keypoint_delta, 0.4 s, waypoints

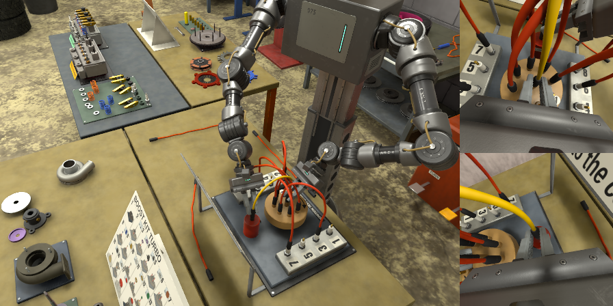R 91 929 724, 21 72 -67, -95 0 -30, 15. L 225 927 786, -63 71 -32, -46 0 89, 15. Base. Camera 1876, 1 68 74, 100 -2 0

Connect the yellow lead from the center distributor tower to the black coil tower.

R499498501513500506489501498 L500499501494499511507498485 B500500500
